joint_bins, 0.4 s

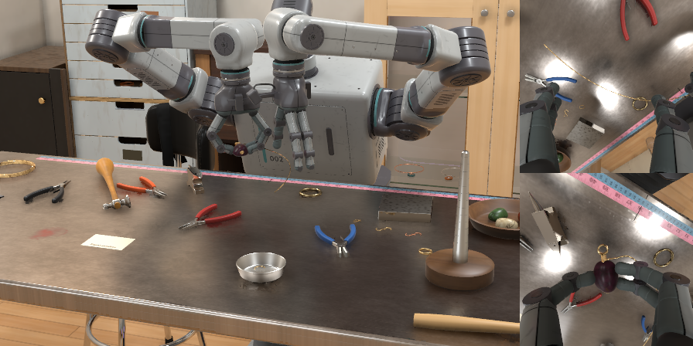R joints 150 28 -94 111 129 -89 -36, 509 -24 94, -2 3 -100, -47 88 4, 23, tips 0 -22 130, 12 18 131, -12 19 131. L joints 149 30 -107 78 -58 100 -95, 601 115 134, 0 0 -100, -78 -63 0, 126, tips 0 75 145, 12 -74 147, -12 -74 147. Torso joints 96. Camera 2113 618 617, -89 -33 -31, -34 94 -3

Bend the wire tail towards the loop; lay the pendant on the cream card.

128 128 128 128 128 128 128 17 128 128 128 128 128 128 128 128 128 126 132 128 140 126 122 139 255 128 128 128 128 128 128 128 128 128 128
